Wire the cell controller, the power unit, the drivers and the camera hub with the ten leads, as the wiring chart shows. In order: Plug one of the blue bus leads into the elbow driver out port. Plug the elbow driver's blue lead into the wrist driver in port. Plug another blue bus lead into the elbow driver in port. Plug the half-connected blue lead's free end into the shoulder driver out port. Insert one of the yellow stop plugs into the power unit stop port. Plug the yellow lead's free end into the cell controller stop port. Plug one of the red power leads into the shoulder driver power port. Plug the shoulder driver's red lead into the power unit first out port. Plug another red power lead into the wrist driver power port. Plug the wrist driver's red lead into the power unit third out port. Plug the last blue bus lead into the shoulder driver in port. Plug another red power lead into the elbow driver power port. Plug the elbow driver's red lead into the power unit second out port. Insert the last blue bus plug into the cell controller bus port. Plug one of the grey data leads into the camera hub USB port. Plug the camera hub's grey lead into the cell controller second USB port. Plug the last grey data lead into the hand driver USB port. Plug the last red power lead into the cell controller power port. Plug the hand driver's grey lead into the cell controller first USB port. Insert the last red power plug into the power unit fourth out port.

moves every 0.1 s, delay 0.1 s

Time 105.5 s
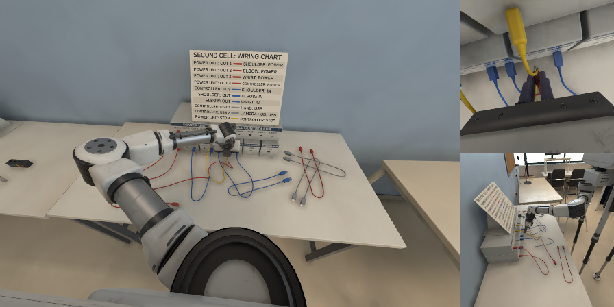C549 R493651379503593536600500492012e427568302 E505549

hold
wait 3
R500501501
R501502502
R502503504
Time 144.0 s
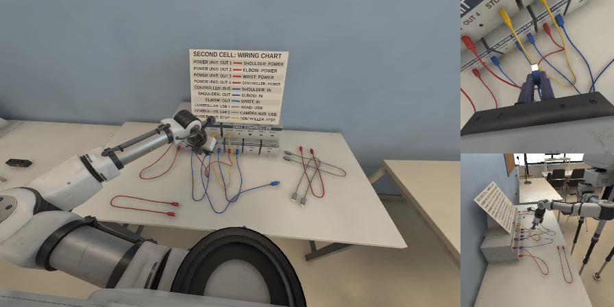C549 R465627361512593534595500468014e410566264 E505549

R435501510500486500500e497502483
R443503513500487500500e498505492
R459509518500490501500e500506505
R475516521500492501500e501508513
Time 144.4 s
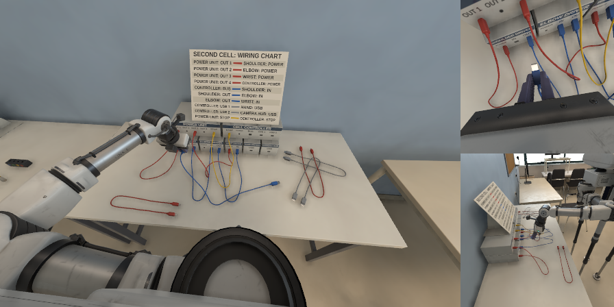C549 R442628365507593536599499484014e409567259 E505549

R490524522e502513519
R497529521e503515521
R501532519
R502531519501499500500
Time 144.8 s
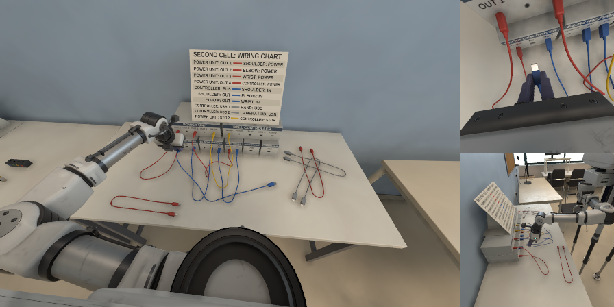C549 R435637373504593536600500491014e410572266 E505549

R503527517
R502522515
R501515512
R501509509
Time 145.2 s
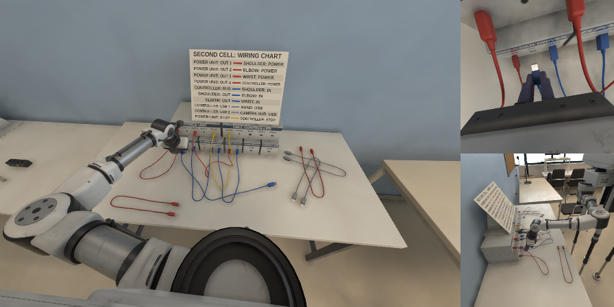C549 R436648380503593536600499492014e411579273 E505549

hold
R500501502
hold
hold
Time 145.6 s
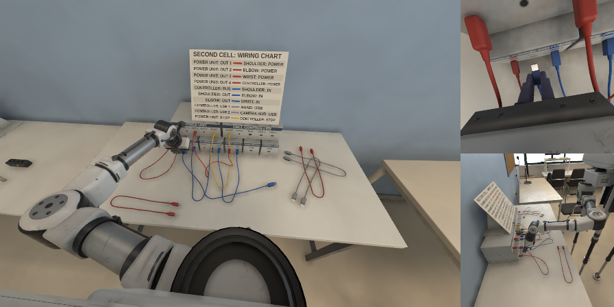C549 R436650383503593537600500492014e412581276 E505549

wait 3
R500500501
R500501502e501497503
R501502503
R501502504500501501500
R501503504
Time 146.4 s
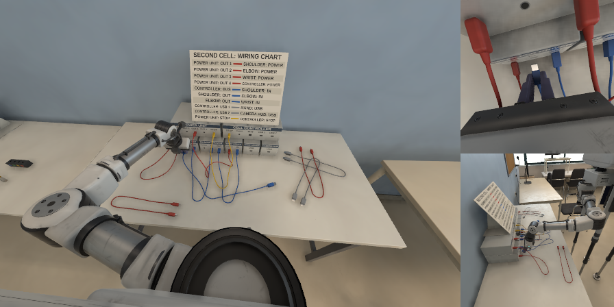C549 R436652384503593537600500492014e413581277 E505549

R501502504
R500502504
R500501505
R501500506
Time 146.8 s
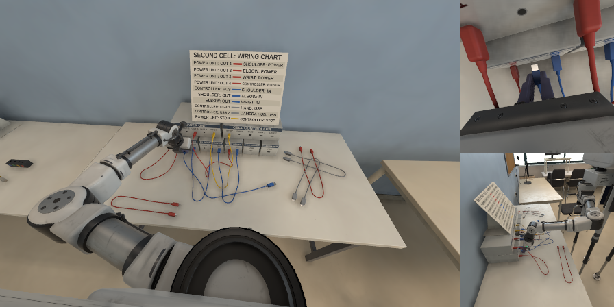C549 R436653386503593536600500491014e413582279 E505549

R502500506
R501500506
R501500507500500500500
R501500508
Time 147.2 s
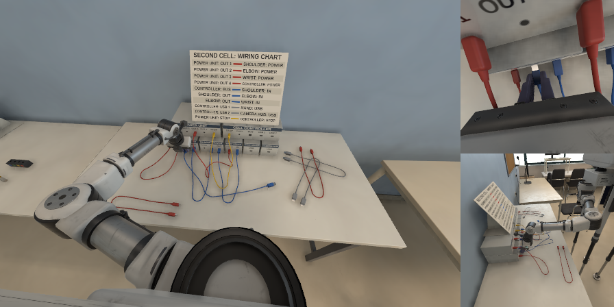C549 R437653387503593536600500491014e414582281 E505549

R501500508
R501500508
R501500510
R502500511
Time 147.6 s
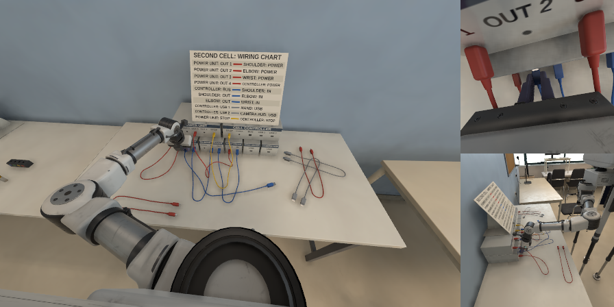C549 R437653389503594535600500491014e415583283 E505549

R502500509
hold
hold
R500501501501500500500
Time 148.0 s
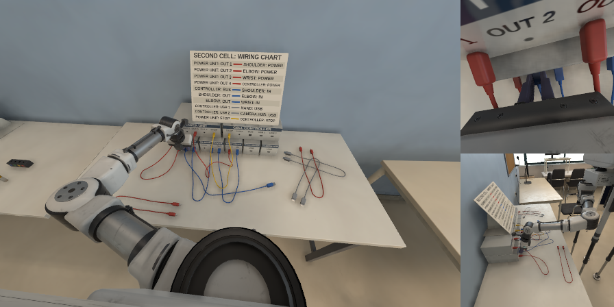C549 R437653390503594534600500491014e416583285 E505549

hold
hold
hold
hold
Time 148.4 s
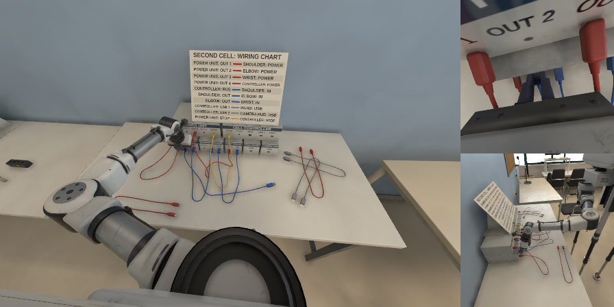C549 R436653390502594534600500492014e415583284 E505549

hold
R501500501502500500500
R501500499
hold
hold
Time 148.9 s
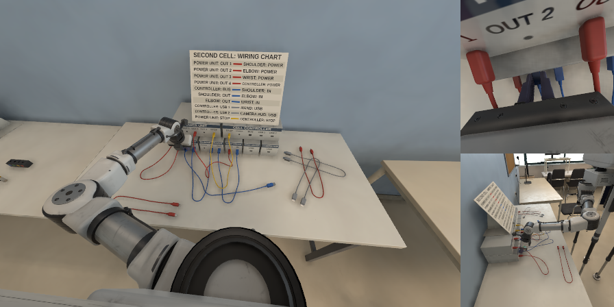C549 R437653390502593536600501492014e415583283 E505549

R501500499500500499511
hold
R501500499500501500500
hold
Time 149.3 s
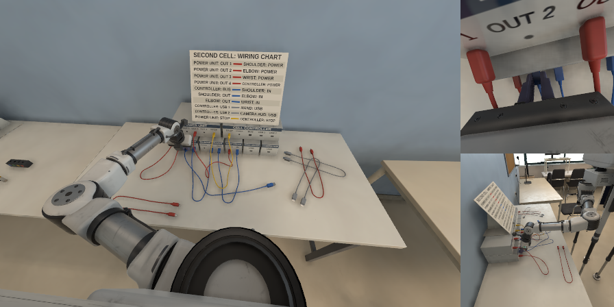C549 R437653390503593536600500492014e415583282 E505549

R500500499
hold
hold
R500497497
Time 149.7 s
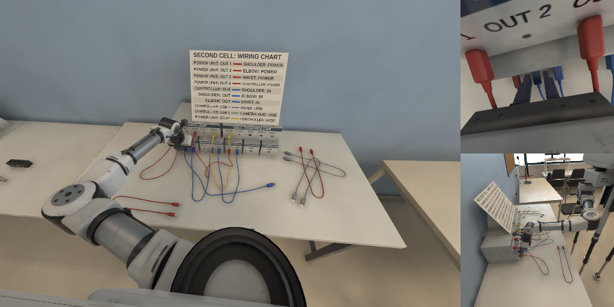C549 R437653389503593536600500491025e415583282 E505549

R499493492
R498487484
R498482476
R497478467500503500500e488485467
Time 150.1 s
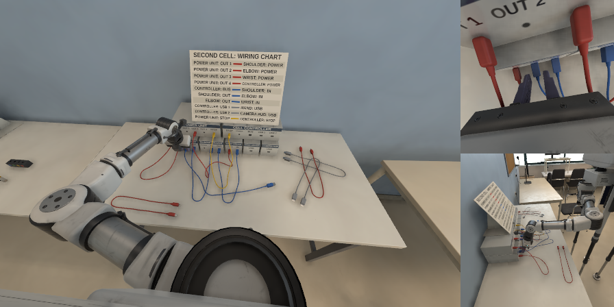C549 R436648383503593536600501491025e412581276 E505549

R496478460500507500500
R495483454500516500500
R496489451500526499500e491499451
R496495449499534499500
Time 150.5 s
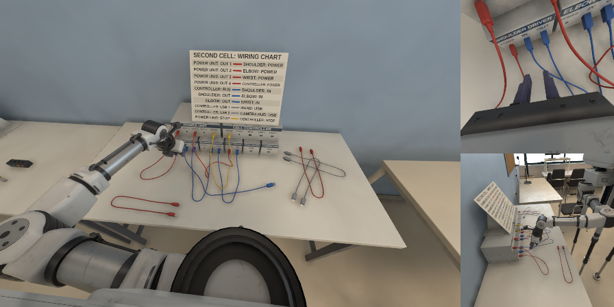C549 R435641368508593536597501476025e409577263 E505549

R496499449499539500500
R496501448499542500500
R496501448500543499500e501509465
R499501448499543499500
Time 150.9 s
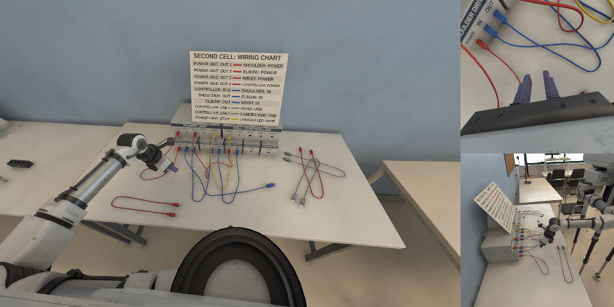C549 R433641346525593525570501428025e408581245 E505549

R502501449499542500500
R507502451499542500500e503505480
R510504453500540499500e503503483
R511509462500533499500e502501488
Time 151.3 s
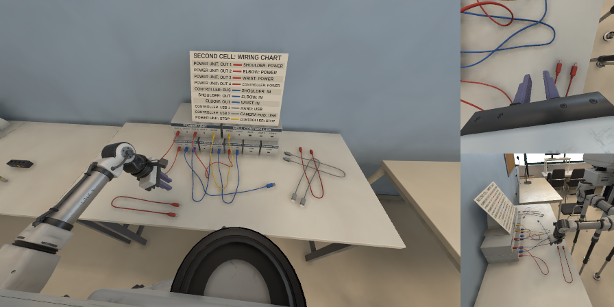C549 R435642326535593507518500402025e409584233 E505549

R510514471499525500500e501504491
R507514483499516500500
R503513491499508500500
R501509497
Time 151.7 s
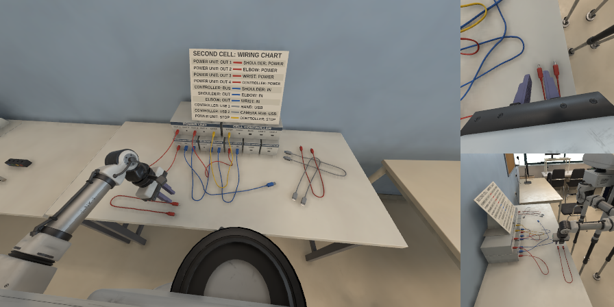C549 R438644315536593495487500401025e409583229 E505549

R500505499
R500502500
hold
hold
hold
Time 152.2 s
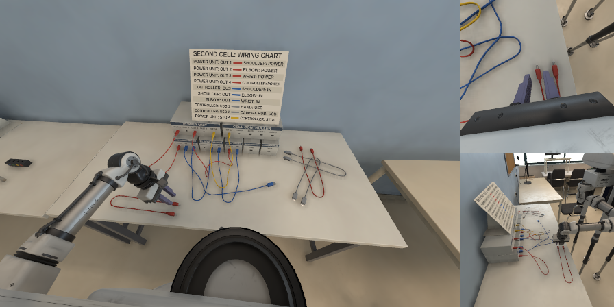C549 R439646315535593494486500401025e409584229 E505549

R501506500
R501512500500501500500
R501518500501501501500
R500520500
R500519499
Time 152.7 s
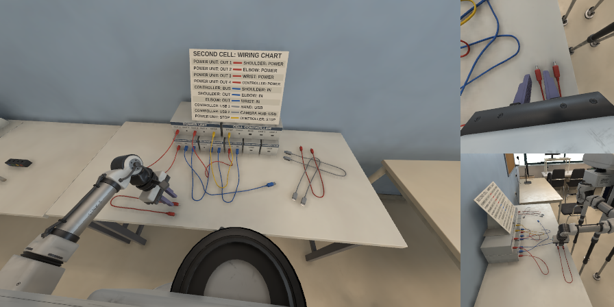C549 R439651315535593495485500401025e410587229 E505549

R500515499
R500510500
R500505500
R500502500
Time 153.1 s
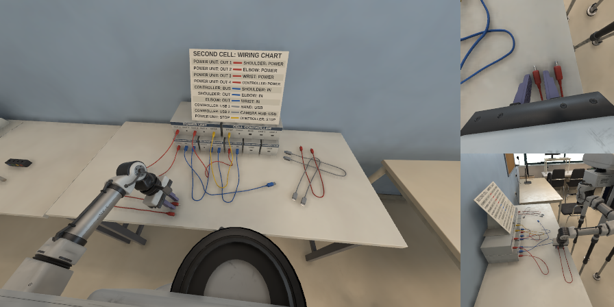C549 R439657315535594495485500401025e410590229 E505549

hold
R500500500500500500475
hold
hold
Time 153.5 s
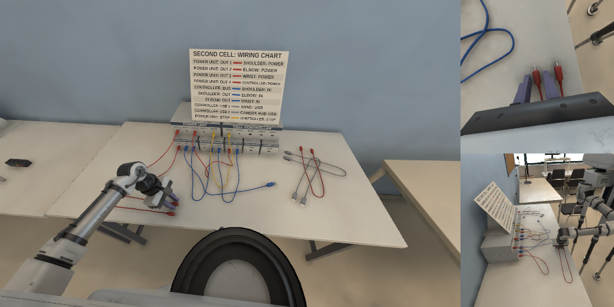C549 R439658315535594495485500401023e410591229 E505549

hold
hold
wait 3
R500496501e499494502
R499490501500498500500
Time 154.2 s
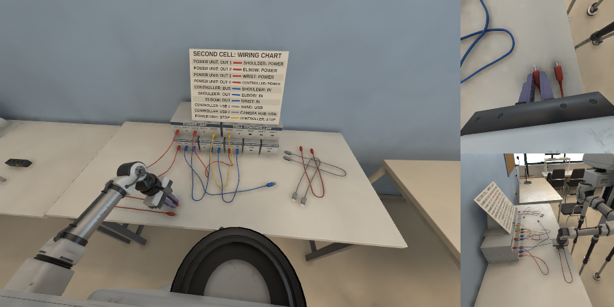C549 R439657315535594495485500401012e410591229 E505549

R499478504500493500500
R500467508500486500500
R502457514500477499500e499479495
R504452519500469499500
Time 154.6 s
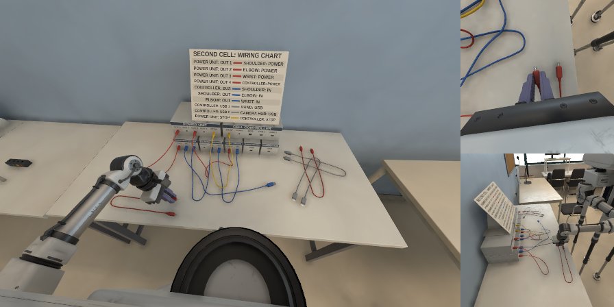C549 R439647317535594500499500400012e410586228 E505549

R508454528500464499500
R514462537500461499500
R521475546500460499500e496477526
R526485553500459499500e496475538
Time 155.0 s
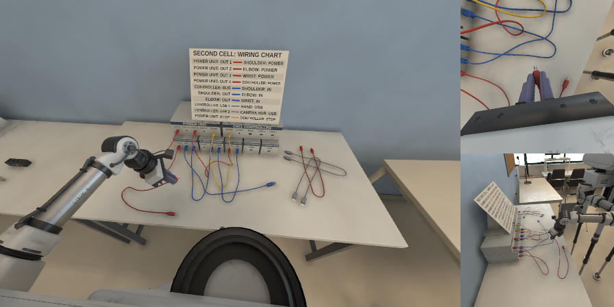C549 R443629330531594517549500413012e409576230 E505549

R529491558501459500500e498474549
R530495560501459500500e501475556
R530497558501461500500e506476562
R527499555501464500500e511480564
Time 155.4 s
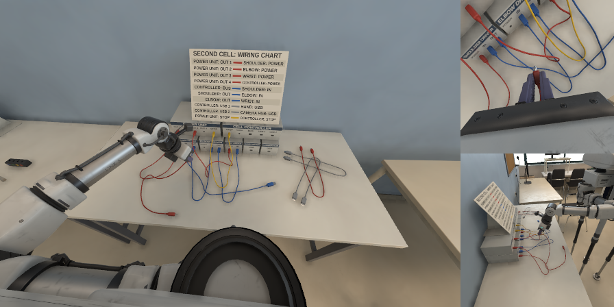C549 R456626356515593533592500460012e409564256 E505549

R521507546501472500500e513491557
R514515537501480500500e512500545
R506525527501488500500e508509531
R500531520e505515522
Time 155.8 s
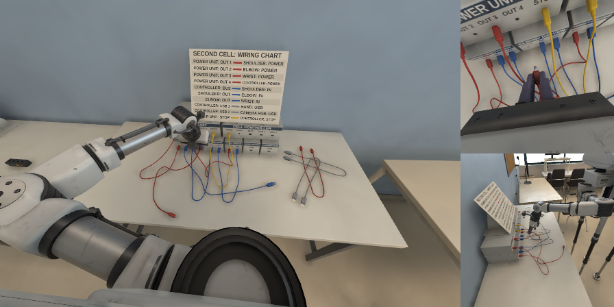C549 R462630371504593536599500489012e413561273 E505549

R497534516
R495533514
R496530513
R496524512
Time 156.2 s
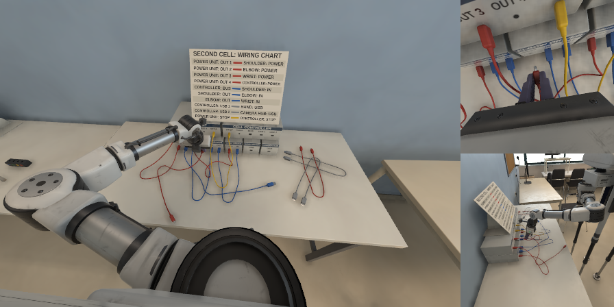C549 R461645379504593537600500491012e415571282 E505549

R498516509
R498508507e503503507
R499503504
R500501502
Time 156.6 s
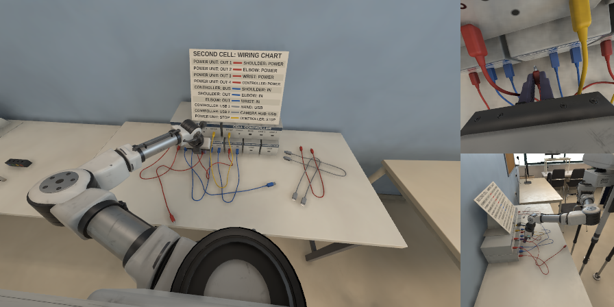C549 R460650382504593537600500491012e416574284 E505549

hold
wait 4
R500500501
R500502502500499500500
R500503504
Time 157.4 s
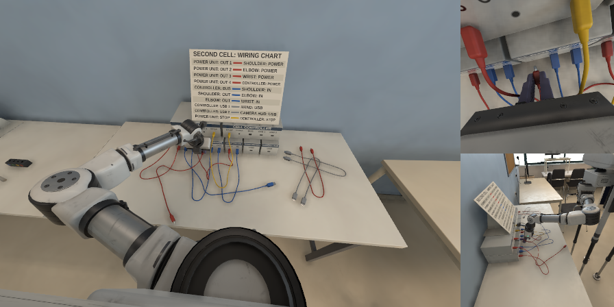C549 R460650382504593537600500491012e416574285 E505549

R499503504
R499503504
R500503504
R500503504
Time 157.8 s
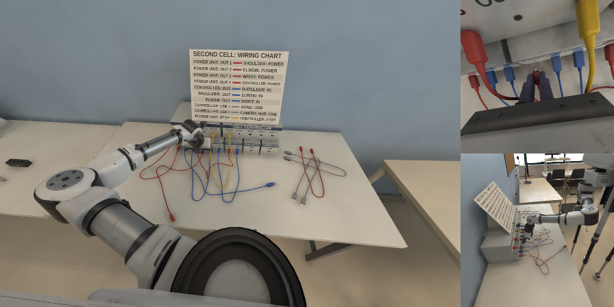C549 R460651384503593537600500492012e417575286 E505549

R500501505
R501500506
R501499506
R500500506
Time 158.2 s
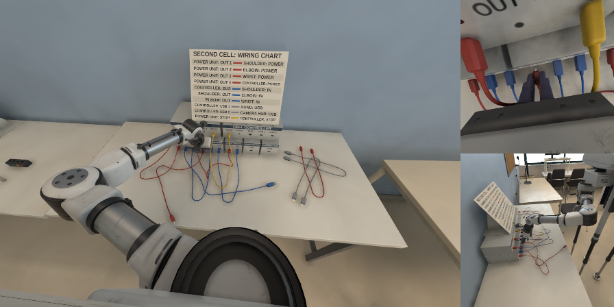C549 R460652386503593537600500492012e417576287 E505549

R501500507
R501500508501499500500
R501500509
R501500511
